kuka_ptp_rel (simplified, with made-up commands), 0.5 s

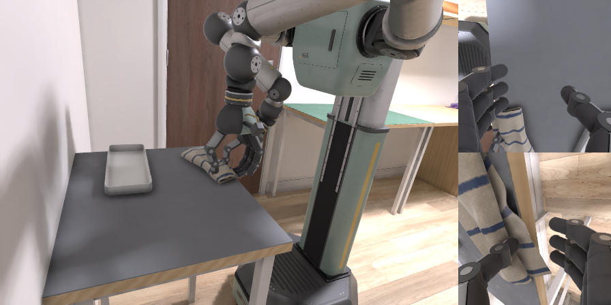R joints 89 -8 -129 121 -77 -49 48, 394 4 3, 56 9 -82, -83 6 -56, 35, tips 0 -28 145, 23 26 147, 0 25 147, -23 26 147. L joints 109 41 -120 109 -69 8 -23, 500 223 115, 0 0 -100, 100 1 0, 63, tips 0 41 145, 23 -39 147, 0 -39 147, -23 -40 147. Torso joints 712. Base. Camera 759 764 380, -39 -85 -36, -92 38 9

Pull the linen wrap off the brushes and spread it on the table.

R: PTP_REL {A1 0.60, A2 0.75, A3 0.53, A4 -0.09, A5 0.72, A6 0.47, A7 -1.47}
R: GRIP(21.9)
R: SET_thumb({thumb_x 0.0, thumb_y 5.0, thumb_z 0.1})
R: SET_index({index_x 0.0, index_y -4.2, index_z -0.2})
R: SET_middle({middle_x 0.0, middle_y -4.2, middle_z -0.2})
R: SET_ring({ring_x 0.0, ring_y -4.2, ring_z -0.2})
L: GRIP(63.7)
